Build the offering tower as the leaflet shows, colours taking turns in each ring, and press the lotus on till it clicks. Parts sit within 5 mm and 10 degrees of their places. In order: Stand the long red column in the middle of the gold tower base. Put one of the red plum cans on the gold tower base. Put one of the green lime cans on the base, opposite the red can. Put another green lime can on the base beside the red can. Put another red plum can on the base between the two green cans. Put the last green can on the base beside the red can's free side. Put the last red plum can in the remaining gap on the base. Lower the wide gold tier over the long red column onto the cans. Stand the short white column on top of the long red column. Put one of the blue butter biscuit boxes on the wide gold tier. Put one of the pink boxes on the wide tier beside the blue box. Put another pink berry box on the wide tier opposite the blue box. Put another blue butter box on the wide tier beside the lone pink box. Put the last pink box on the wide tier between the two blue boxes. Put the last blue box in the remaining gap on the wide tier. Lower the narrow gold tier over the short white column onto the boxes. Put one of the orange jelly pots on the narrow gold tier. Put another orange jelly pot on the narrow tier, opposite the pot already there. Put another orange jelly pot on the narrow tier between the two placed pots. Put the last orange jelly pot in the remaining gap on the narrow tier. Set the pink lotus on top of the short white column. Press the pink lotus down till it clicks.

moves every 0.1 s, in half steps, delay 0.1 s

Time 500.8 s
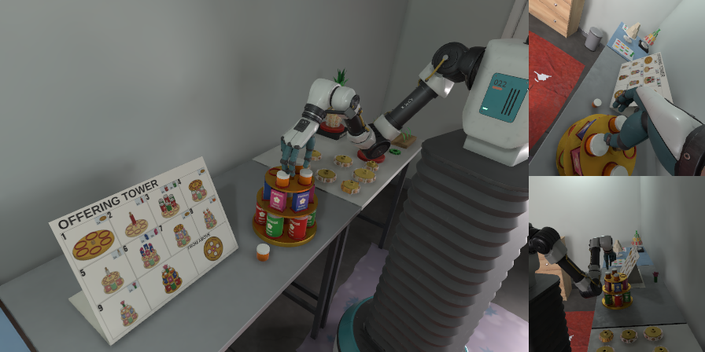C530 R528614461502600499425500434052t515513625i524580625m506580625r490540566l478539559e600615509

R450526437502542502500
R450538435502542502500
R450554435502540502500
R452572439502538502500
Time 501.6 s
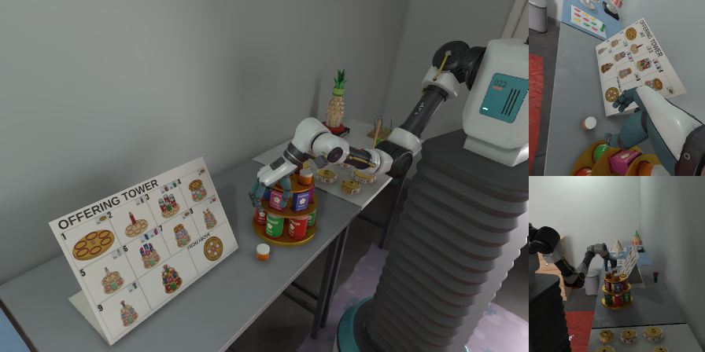C530 R511638441500600499403500474052t515513625i524580625m506580625r490540566l478539559e604612480

R489618487500510502500
R493608491500506502500
R498584496500504502500
R502556498
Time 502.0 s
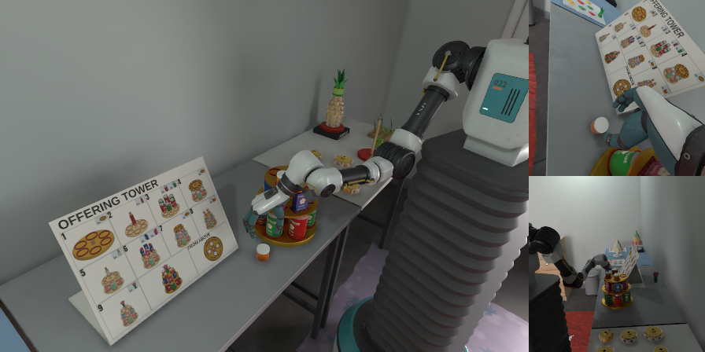C530 R509657439500600499402500479052t515513625i524580625m506580625r490540566l478539559e605612479

R502528500
hold
hold
hold
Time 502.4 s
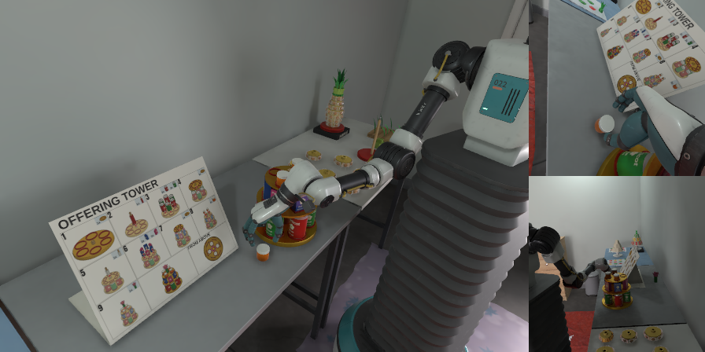C530 R509661439500600499402500479052t515513625i524580625m506580625r490540566l478539559e605612479

R504524500
R504548502
R504560502
R502550500
R502530498
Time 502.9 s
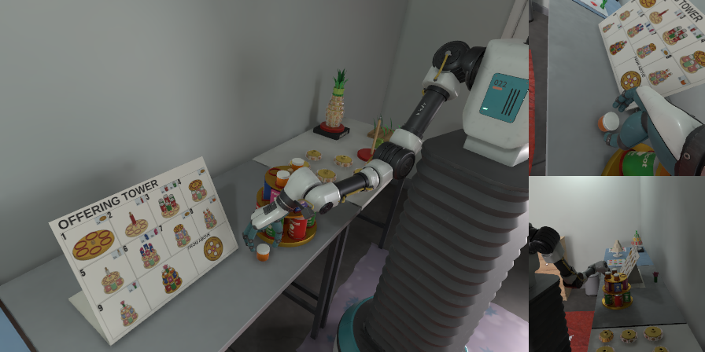C530 R509669439500600499402500479052t515513625i524580625m506580625r490540566l478539559e605612479

hold
R502502500
hold
R504502500502500500500
hold
